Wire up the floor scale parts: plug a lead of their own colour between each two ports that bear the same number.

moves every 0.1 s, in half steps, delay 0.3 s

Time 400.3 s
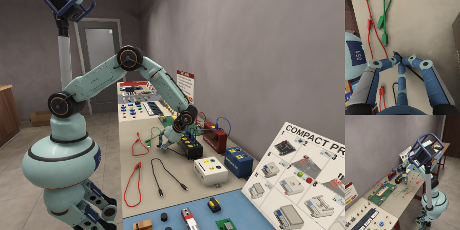C519 R489608461449579533566561457006t500485647i507503644m490504645e458499446

R502500500m507499497
hold
hold
R500478498500500496500
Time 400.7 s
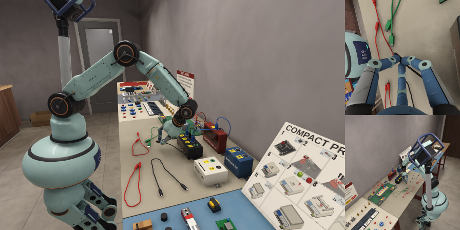C519 R489606461448579533566561457005t500485647i506502645m490504645e457498446

R502452498501500490500
R506428494503500482500
R511414491508498476500
R517416485510496471500
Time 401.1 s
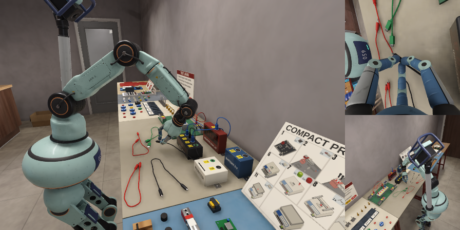C519 R489603460450580533568560457004t500485647i506501644m491504645e454494446

R521430481512496469500
R528440480512494469500
R534446478510492469500
R538454479508492469500
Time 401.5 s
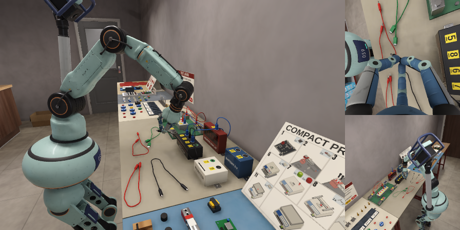C519 R492586458466586538579548461004t500485647i505501644m491504645e442480445

R540460479508492469500
R544464479506492468500
R548468479506490466500
R549472481504488468500
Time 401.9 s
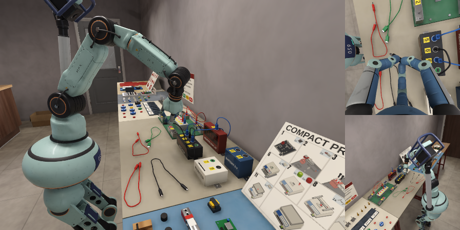C519 R500574454485589543590530469004t500485647i506501644m492503645e435475443

R551476484502488468500
R555478484502486468500
R555480486502486468500
R555484488500486468500
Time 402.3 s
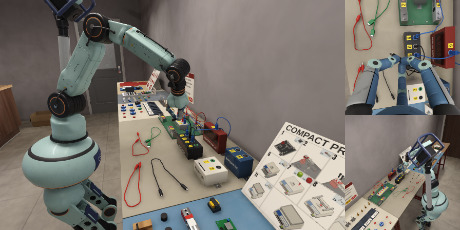C519 R512567450504588547597507478004t500485647i506501644m492503645e434474441

R555486490498486468500
R557484490498486468500
R557486490498486470500
R559486490496486470500
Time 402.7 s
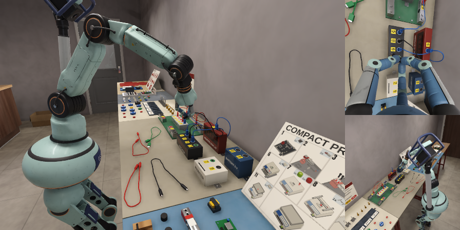C519 R524563447520585549598484489004t500485647i506501645m492503645e436476439

R559488490494486468500
R559486490492486467500
R559486488492488467500
R559486484492488469500
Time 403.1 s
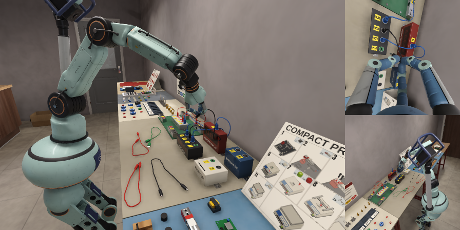C519 R538560445534580550592461500004t500485647i506501645m492503645e439479437

R559486482490488469500
R560484478488490467500
R558482472488492467500
R555482460486494469500
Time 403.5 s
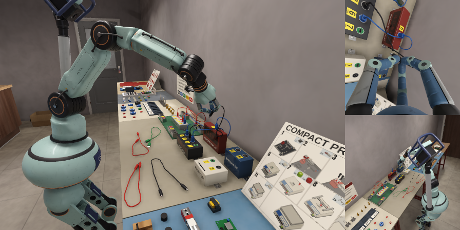C519 R551556442547573549580441512004t500485647i506501645m492503645e444484435

R552490452486496471500
R542518443486498475500
R530552442487498481500
R517578459490498493500
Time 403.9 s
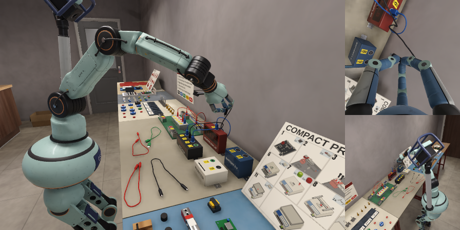C519 R566552433562564545561424524004t500485647i506501645m492503645e448488432

R508590474
R503574490500500504500
R500550498
R498526500
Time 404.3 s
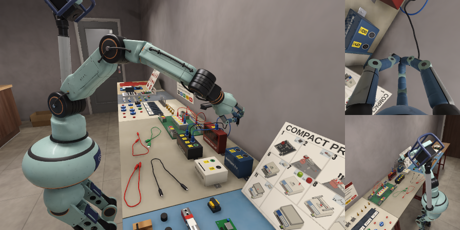C519 R570565424566562542554422531004t500485647i506501645m492503645e454497427

R498506500500502502500
R500500500
hold
hold
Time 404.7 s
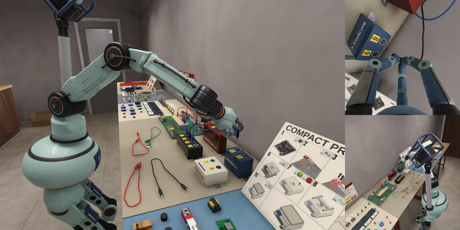C519 R571574423565563542556423530004t500485647i506501645m492503645e455500426

hold
Rt500492499
Rt500489501
Rt500487501
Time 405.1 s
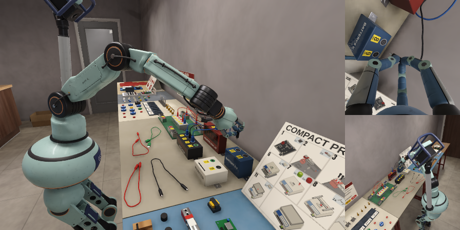C519 R571574423565564541556423530004t500485647i506501645m492503645e455500426

Rt500485502
Rt500485501
Rt500485500
Rt500486499
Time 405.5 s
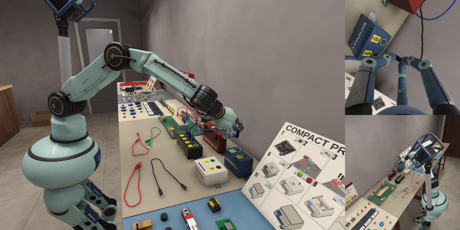C519 R571574423565564541556423530015t500467648i506501645m492503645e455500426

Rt500486499
hold
hold
hold
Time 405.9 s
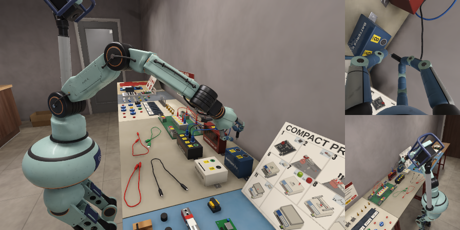C519 R571574423565564541556423530026t500451648i506501645m492503645e455500426

R500490500
R498480502
R490468505
R479462509502502502500
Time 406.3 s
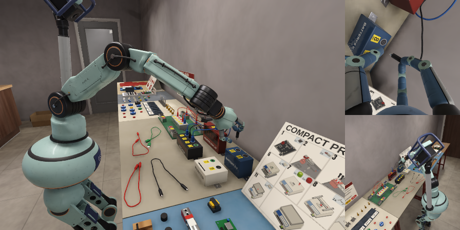C519 R571574423565564541556423530029t500446648i506501645m492503645e455500426

R459468517507506511500
R442482524513510521500
R438494526516514527500
R442504524516514527500
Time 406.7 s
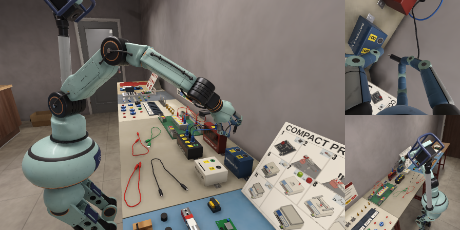C519 R565567425564565542559424527029t500446648i505501644m492503645e451493428

R444510522514514529500
R446514522512514529500
R446516522512516529500
R448518522512516529500
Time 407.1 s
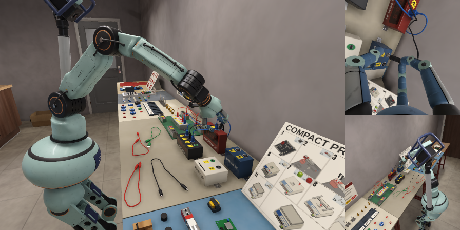C519 R552567430554572543576436512029t500446648i505501644m492503645e445485432

R448518520510516529500
R448520520508516529500
R450520523508516529500
R452522521508516529500
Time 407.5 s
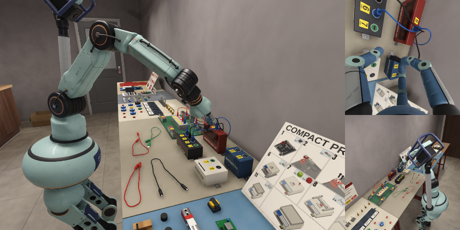C519 R540571435543579543589454496029t500446648i505501644m492503645e441481434

R452522521506518528500
R452524521506518530500
R452526521504516530500
R452528521502516528500
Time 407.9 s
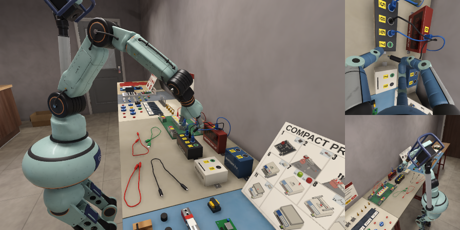C519 R529576440531585543595474482029t500446648i505501644m492503645e438479437

R450528521502518528500t500498499
R450528521500518530500
R450530521500516530500
R452532521498516530500
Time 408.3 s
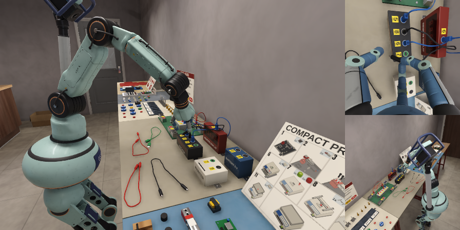C519 R517582444517589542595496469029t500445647i505500644m492504644e438478439

R450536523496516532500
R450536523496516530500
R448540522496516530500
R448542522494514532500
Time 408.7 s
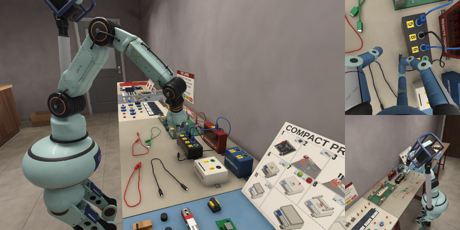C519 R506590449501592539589517457030t500444647i504500644m492504644e439478441

R450548521492512531500
R450552523492510531500
R450564523492508531500
R454570521494506528500
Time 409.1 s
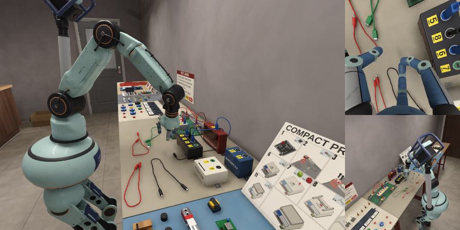C519 R494599453484592535577534446030t500444647i504500644m492504644e443481444

R469562514497504520500
R486544505499500512500
R494522502
hold
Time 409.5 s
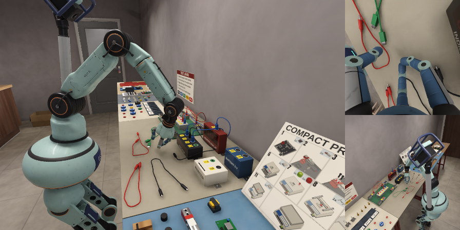C519 R484613457467589532566546441030t500444647i504500644m492504644e451490445

R500500500
hold
Rt500507500i510508502m489508502
Rt500513500i516512503m487508502
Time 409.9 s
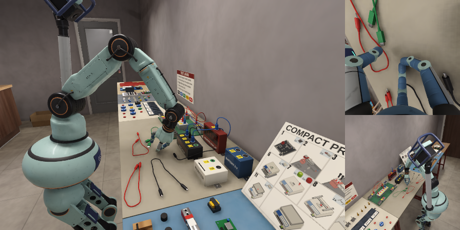C519 R483616458465588532565548441030t500444647i504500644m492504644e453492445

Rt500512500m488507502
Rt500512500
Rt500512500i504502500
Rt500512500
